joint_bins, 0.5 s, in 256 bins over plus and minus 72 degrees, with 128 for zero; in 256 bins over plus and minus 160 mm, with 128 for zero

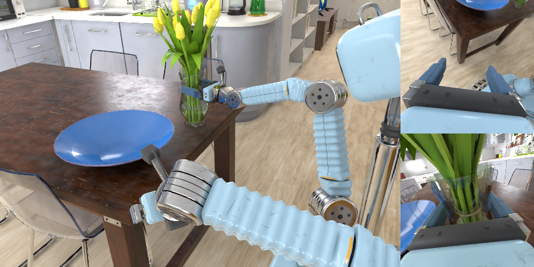R joints -28 7 -44 100 -6 -20 171, 655 -430 170, 97 -24 0, -24 -97 0, 91. L joints 3 -29 0 103 13 70 132, 355 257 186, 58 -45 -68, -62 -79 -1, 94. Torso joints 246. Camera 27 675 625, 43 -77 -47, -89 -46 -5

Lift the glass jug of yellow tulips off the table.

118 126 123 115 144 143 111 220 128 128 128 128 128 128 128 255 128
